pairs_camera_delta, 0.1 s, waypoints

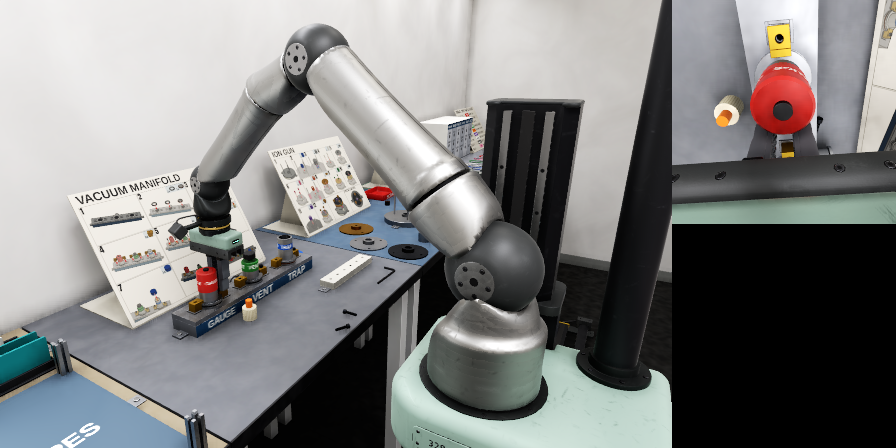R -249 127 974, 1 95 32, -85 -16 50, 14. Base. Camera 494, -1 -95 -31

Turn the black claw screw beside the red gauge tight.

position x=+6 y=-6 z=+17 rotation rx=-0.3 ry=+0.2 rz=-0.1 grip=-1 | base forward=+0 left=+0 turn_left=+0.0
